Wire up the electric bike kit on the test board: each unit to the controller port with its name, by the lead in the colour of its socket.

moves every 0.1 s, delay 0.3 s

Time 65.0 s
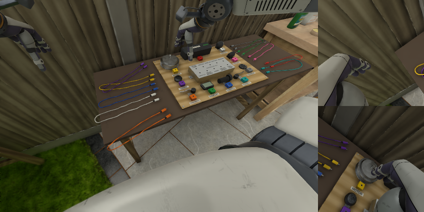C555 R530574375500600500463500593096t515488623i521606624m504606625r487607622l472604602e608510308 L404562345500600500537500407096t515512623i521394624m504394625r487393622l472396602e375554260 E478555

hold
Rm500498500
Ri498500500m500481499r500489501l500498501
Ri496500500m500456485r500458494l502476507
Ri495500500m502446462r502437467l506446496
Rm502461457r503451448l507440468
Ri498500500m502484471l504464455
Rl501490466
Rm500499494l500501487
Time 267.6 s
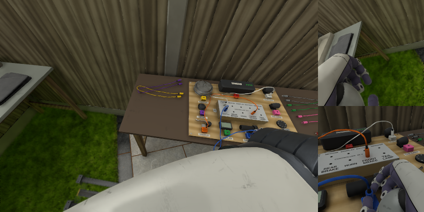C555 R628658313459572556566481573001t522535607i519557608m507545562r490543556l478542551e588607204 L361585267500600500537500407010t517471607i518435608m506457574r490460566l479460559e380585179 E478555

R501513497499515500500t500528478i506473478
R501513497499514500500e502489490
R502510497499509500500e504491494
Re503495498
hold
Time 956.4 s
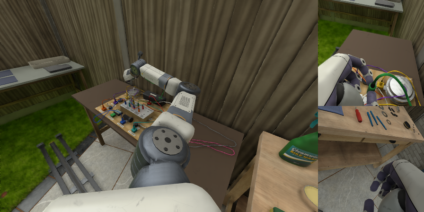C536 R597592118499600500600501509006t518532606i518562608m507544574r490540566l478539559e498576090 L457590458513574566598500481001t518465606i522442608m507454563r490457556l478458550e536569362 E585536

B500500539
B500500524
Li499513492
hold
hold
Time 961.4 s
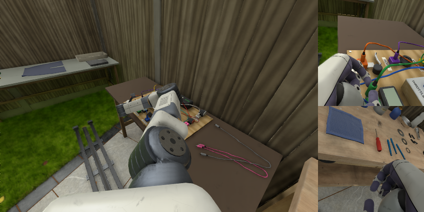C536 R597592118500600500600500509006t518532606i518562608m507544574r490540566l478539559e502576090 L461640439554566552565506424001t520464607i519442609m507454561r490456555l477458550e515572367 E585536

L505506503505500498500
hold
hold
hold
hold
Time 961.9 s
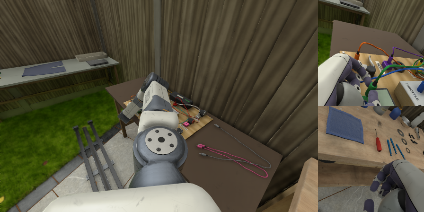C536 R597592118500600500600500509006t518532606i518562608m507544574r490540566l478539559e502576090 L465643442557555561566513426001t520464607i519442609m507454561r490456555l477458550e499561369 E585536

L500491500
L501482500501500499500e521498501
L506479503e521496501
L510484507e514493501
L509496508e503494500
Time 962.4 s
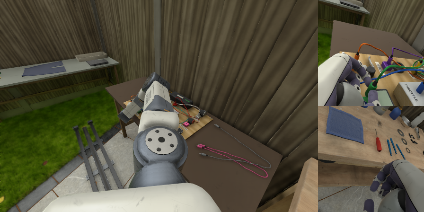C536 R597592118500600500600500509006t518532606i518562608m507544574r490540566l478539559e502576090 L465641442557555561566513426001t520464607i519442609m507454561r490456555l477458550e500562369 E585536

L506509506t500482488i503519488m500501501l501500500e490497501
L501516502t501479486i504521486e480500501
L497517498t502476483i505524483e478501500
L493513493t503474481i506526480
L492508491t503472478i507527477
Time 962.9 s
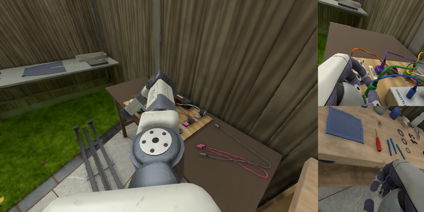C536 R597592118500600500600500509006t518532606i518562608m507544574r490540566l478539559e502576090 L468638445558554561566513426000t519464607i519442609m507455562r490456555l478458550e504559370 E585536

L494504494t502475482i506525481m500499500
Lt501479486i505521485m500499498r499500499l500500499
L499500500t501483489i504518488
Lt500485491i503516490m500500499
Lm500500501l500500501
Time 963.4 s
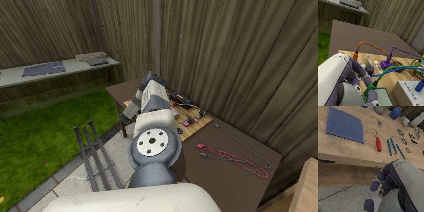C536 R597592118500600500600500509006t518532606i518562608m507544574r490540566l478539559e502576090 L466643442558554561566513426000t519463607i518442609m507455562r490456555l478458550e497560369 E585536

hold
Li502516490r500500501l501500501
hold
hold
hold
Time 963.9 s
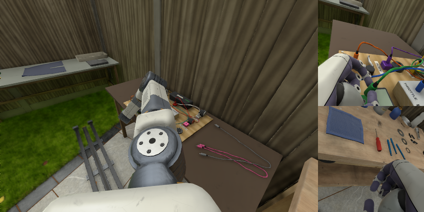C536 R597592118500600500600500509006t518532606i518562608m507544574r490540566l478539559e502576090 L465643442558554561566513426000t518464607i520442609m507454561r489456555l477458550e496560369 E585536

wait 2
L500501500498499496500
L500501500496499492500
L500502499494499490500
L499502499495499490500
L500505499497499493500
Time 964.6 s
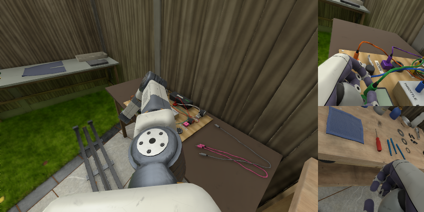C536 R597592118500600500600500509006t518532606i518562608m507544574r490540566l478539559e502576090 L465643442559553561567510426000t517464607i519442609m507454562r489456556l478458551e496560369 E585536

L500507500
L499507499
L498506499
L498504498499500500500
Lt502482489i503519487m500501501
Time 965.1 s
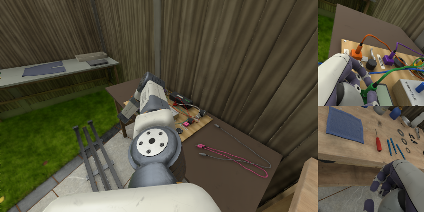C536 R597592118500600500600500509006t518532606i518562608m507544574r490540566l478539559e502576090 L466645442564549558568498427000t517464607i519442609m507454562r489456556l478458551e494561369 E585536

Lt503479486i504522484
Lt504477484i505524482
Lt504474481i505526479
Lt505472478i507528476
L499502499499500501500t504474481i506526479
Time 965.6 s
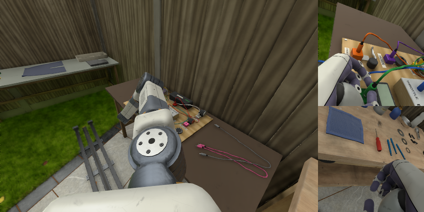C536 R597592118500600500600500509006t518532606i518562608m507544574r490540566l478539559e502576090 L465646442565550558568497427000t517463607i519442610m507455562r489456556l478458551e493561369 E585536

L498502499498500503500t503478485i505523483
L498502499495500506500t503481488i504520486
L498501499491500509500t503483489i504519487
L498501499488500512500t502484491i503517489
L498501498487500513500t502485491i503516489
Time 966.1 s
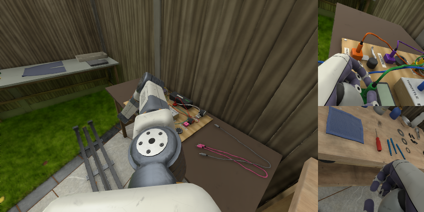C536 R597592118500600500600500509006t518532606i518562608m507544574r490540566l478539559e502576090 L465646442564552557568498426000t517463607i518442610m507455563r489456556l478458551e493561369 E585536

L498500498487500513500t501486492i503516490e525492501
L498500498487500514500t501487492i502515490
L498500498490499511500
L498501498494499506500t501487493i502515491
L498501498498500502500
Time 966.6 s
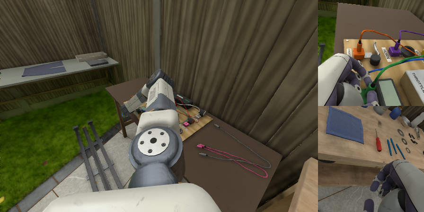C536 R597592118500600500600500509006t518532606i518562608m507544574r490540566l478539559e501576090 L465647442552573545568497426000t518464607i518442610m507455563r489456556l478458551e504558370 E585536

Li500514491
hold
Lt501488493
L499500500
Lt502485491i499516489m500500501r500501501
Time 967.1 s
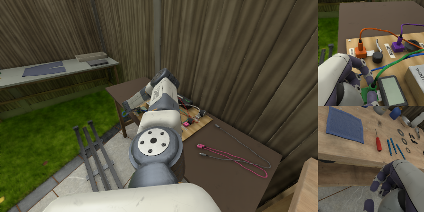C536 R597592118500600500600500509006t518532606i518562608m507544574r490540566l478539559e501576090 L465647441546579540568497427000t518464607i522442610m507455563r489456556l478458551e509557369 E585536

L497501499499500499500t503476484i501523482l501501501
L495503498497500498500t505471477i504528475
L495504497i506529474
L497505497
Lt505471477m500500499r500499499
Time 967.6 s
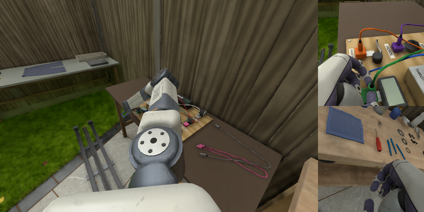C536 R597592118500600500600500509006t518532606i518562608m507544574r490540566l478539559e501576090 L464647441547579539568496427001t517464607i519441610m507455563r490457556l478458551e509557369 E585536

L498504498
hold
hold
L499504498501499501500
L499504497502499503500
L499505497503498503500
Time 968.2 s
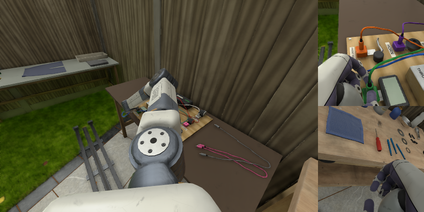C536 R597592118500600500600500509006t518532606i518562608m507544574r490540566l478539559e501576090 L464648441548579538568495427000t517463606i519440610m507455563r490457556l478459551e508557370 E585536

L499505497502496503500
L499505497501493502500
L500505498500490502500
L500505498500488501500
L500506498500487500500
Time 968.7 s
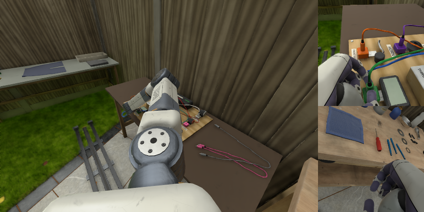C536 R597592118500600500600500509006t518532606i518562608m507544574r490540566l478539559e501576090 L464648441543579543570500429000t518462606i518440610m507455563r490457556l478459551e509557370 E585536

L500505498499487500500
L500505498499487500500
L500505498499491500500
hold
hold
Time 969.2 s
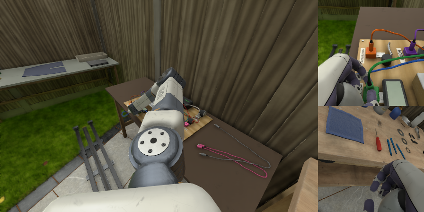C536 R597592118500600500600500509006t518532606i518562608m507544574r490540566l478539559e501576090 L464648441533580551583502444000t518462606i518439610m507455563r490457556l478459551e515556369 E585536

L500505499501507502500
L500505500502515504500e485504503
L500505501502520503500
L499505501501519501500
L500506500501509501500
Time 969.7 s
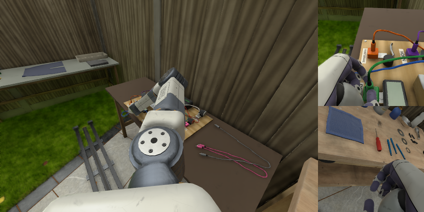C536 R597592118500600500600500509006t518532606i518562608m507544574r490540566l478539559e501576090 L464648441532579552582504443000t518462606i518439610m507455563r490457556l478459551e518556369 E585536

L501508500502497503500
L502509500502488503500
L502509500500486501500
L502510500499485500500
L501509501499486500500
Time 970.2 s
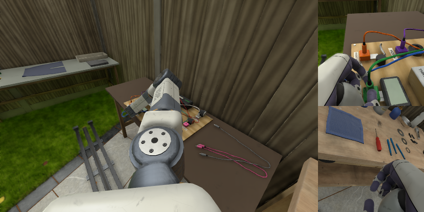C536 R597593118500600500600500509006t518532606i518562608m507544574r490540566l478539559e501576091 L464649441535579550573510432000t519462606i518439609m507455563r490457556l478459551e512558370 E585536

L501507500499491500500
hold
hold
hold
L499503500t503476483i507530478l500499499
